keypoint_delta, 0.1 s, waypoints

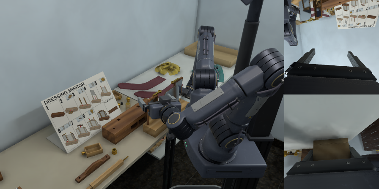R 248 961 1373, -52 58 -63, 77 0 -64, 90. L 50 555 844, -32 16 94, -95 -7 -31, 110. Base. Camera 983, 0 54 84, 100 0 0

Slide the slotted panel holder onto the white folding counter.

R520501531507498491493498505 L500500500501500499501500499 B500500499
